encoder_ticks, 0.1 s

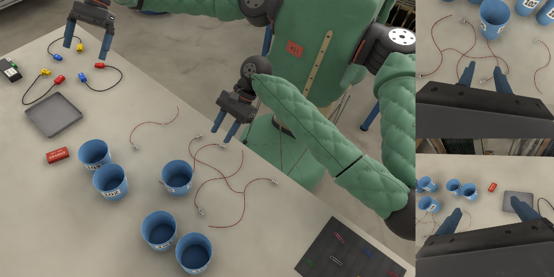R joints 49 75 -15 122 -104 83 24, 683 -483 283, 73 13 -67, 22 -97 5, 110. L joints 87 26 -78 133 -124 102 90, 595 -63 110, 61 -11 -78, -18 -98 0, 42. Torso joints 460. Camera 1057 221 840, -47 -34 -81, -58 81 0
2605,2901,1881,3440,867,2993,2316,110,3039,2339,1157,3561,635,3207,3067,42,460

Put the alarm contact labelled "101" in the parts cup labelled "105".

2606,2900,1881,3440,868,2993,2317,110,3075,2272,1094,3539,635,3191,3139,42,460
